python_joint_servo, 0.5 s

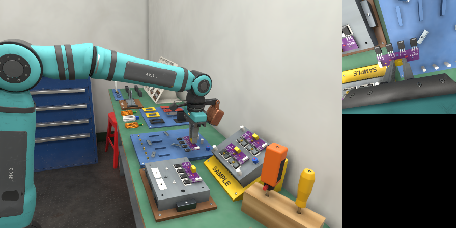R joints 35 5 99 0 76 8, 592 -365 77, 1 0 -100, 68 74 1, 19. Base. Camera -185 -689 497, 82 45 -36, 49 -87 3
arm.servo_j([0.605, 0.087, 1.728, 0.007, 1.319, 0.138])
arm.gripper.move(0.019)
base.move(0.000, 0.000, 0.000)

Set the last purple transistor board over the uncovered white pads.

arm.servo_j([0.801, -0.102, 1.911, 0.003, 1.331, -0.056])
arm.gripper.move(0.014)
